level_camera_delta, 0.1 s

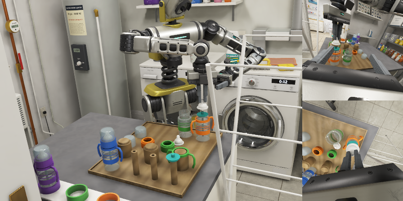R 173 463 1193, 0 100 0, 100 0 2, 12. L 221 460 1361, -72 1 -70, -70 0 72, 110. Base. Camera 655, -3 36 93, 100 8 0

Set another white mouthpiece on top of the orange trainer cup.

R500504500500500500488 L500500500500500500501 B500500500
